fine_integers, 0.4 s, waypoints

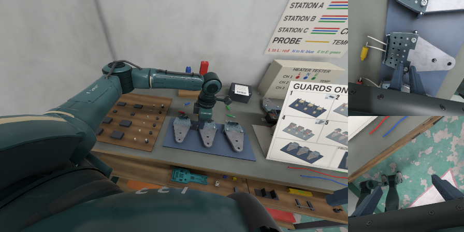R 346 -319 109, 0 0 -100, 0 -100 0, 110. L 483 111 49, 1 0 -100, -94 -33 -1, 15. Base. Head 29 43. Camera 102 41 447, 64 36 -68, 49 -87 0
34600,-31941,10927,31415,-19,18,11000,48313,11059,4891,-25603,18119,-176,1522,0,0,0,5132,7508

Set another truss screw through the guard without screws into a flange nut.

34592,-31962,10934,31418,-17,21,11000,48302,11056,5592,-25597,18116,-178,1386,2,-1,0,5128,7508
